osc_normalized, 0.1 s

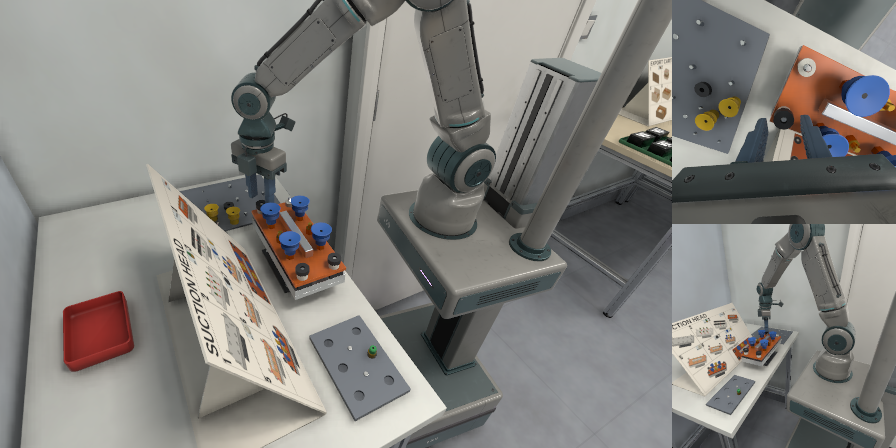R 480 -109 129, 0 0 -100, -61 79 0, 38. Base. Camera 586 590 621, -30 -72 -63, -94 33 7

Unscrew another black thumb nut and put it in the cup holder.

[-0.005, 0.001, -0.036, 0.001, 0.000, -0.236, 0.30, 0.000, 0.000, 0.000]
